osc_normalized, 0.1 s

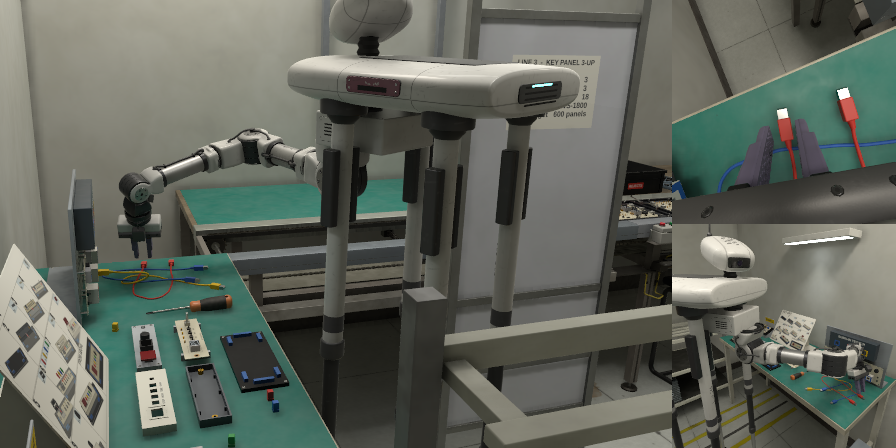R 747 253 43, 28 -24 -93, -64 -77 0, 25. Base. Camera -837 1259 677, 63 -72 -28, -75 -66 3

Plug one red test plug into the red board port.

[-0.001, 0.000, -0.044, 0.000, 0.000, 0.000, 0.55, 0.000, 0.000, 0.000]
